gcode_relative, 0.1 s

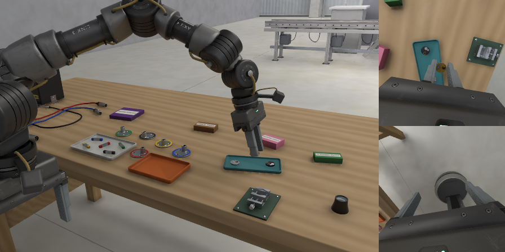R 453 58 121, 0 0 -100, 0 -100 0, 110. L 591 614 71, 26 1 -96, 5 -100 0, 25. Camera 912 -137 468, -54 75 -37, 82 57 -4

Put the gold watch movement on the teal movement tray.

T2 G91 G1 X-3.6 Y6.2 Z-10.4 A0.0 B0.0 C0.0 S22.7
